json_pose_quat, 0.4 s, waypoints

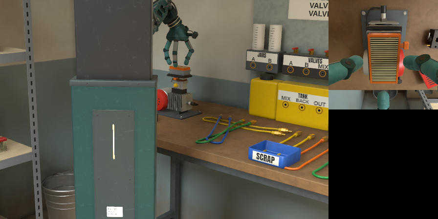R 560 -174 222, 0 0 -100, -36 93 1, 63, tips 0 -40 152, 35 20 153, -34 20 153. Base. Camera -1410 -169 505, 97 2 -24, 3 -100 1
{"arm": {"position": [0.560, -0.174, 0.222], "rotation": [0.002, 0.182, -0.983, -0.002], "gripper": 0.063, "thumb": [0.000, -0.040, 0.152], "index": [0.035, 0.020, 0.153], "middle": [-0.034, 0.020, 0.153]}, "base": [0.000, 0.000, 0.000]}

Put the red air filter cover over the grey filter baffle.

{"arm": {"position": [0.548, -0.117, 0.236], "rotation": [0.000, 0.216, -0.976, -0.002], "gripper": 0.087, "thumb": [0.000, -0.051, 0.152], "index": [0.045, 0.026, 0.153], "middle": [-0.045, 0.026, 0.153]}}
